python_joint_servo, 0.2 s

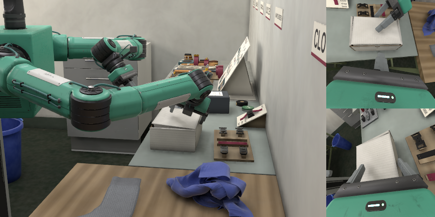R joints 79 43 -79 83 -57 68 -37, 657 -138 96, -8 73 -68, 92 -21 -34, 100. L joints 88 13 -84 122 -129 91 82, 491 -93 151, 59 -27 -76, -42 -91 0, 0. Torso joints 524. Base. Camera 512 -1534 513, 4 96 -27, 100 -4 0
right.servo_j([1.378, 0.749, -1.381, 1.455, -0.997, 1.186, -0.644])
right.gripper.move(0.100)
left.servo_j([1.529, 0.222, -1.458, 2.127, -2.260, 1.592, 1.425])
left.gripper.move(0.000)
torso.move(0.524)
base.move(0.000, 0.000, 0.000)

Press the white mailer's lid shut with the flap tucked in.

right.servo_j([1.377, 0.747, -1.375, 1.449, -0.985, 1.193, -0.643])
left.servo_j([1.494, 0.259, -1.479, 2.104, -2.271, 1.480, 1.309])
left.gripper.move(0.003)
